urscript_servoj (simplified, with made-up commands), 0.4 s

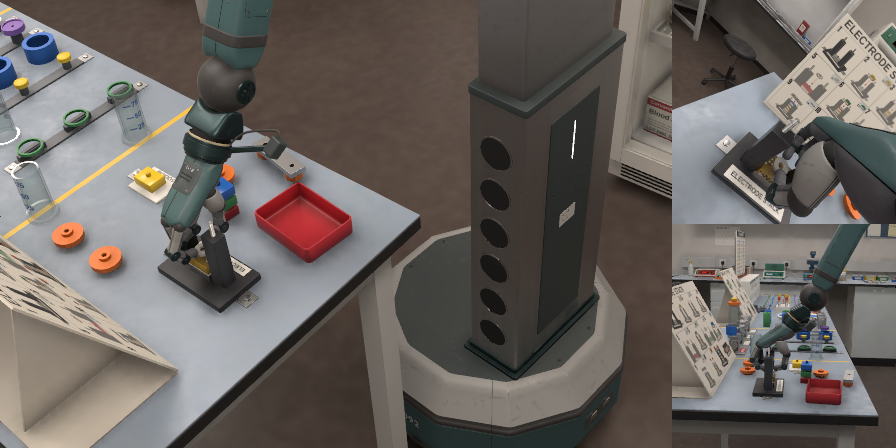R joints -94 92 62 -10 0, 3 643 908, 0 0 -100, -6 100 0, 9, tips 18 30 106, 18 63 108, 6 43 65. Torso joints 980. Base. Camera -850 1093 1826, 56 -46 -69, -70 -71 -10
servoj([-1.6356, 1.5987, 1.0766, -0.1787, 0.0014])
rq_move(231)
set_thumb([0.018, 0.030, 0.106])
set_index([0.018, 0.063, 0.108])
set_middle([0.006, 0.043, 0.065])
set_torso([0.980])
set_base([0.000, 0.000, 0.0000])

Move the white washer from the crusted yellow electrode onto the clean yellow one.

servoj([-1.6352, 1.4299, 1.2537, -0.1873, 0.0011])
rq_move(255)
set_thumb([0.017, 0.031, 0.105])
set_index([0.019, 0.059, 0.106])
set_middle([0.006, 0.044, 0.064])
set_base([0.000, 0.000, -0.0002])
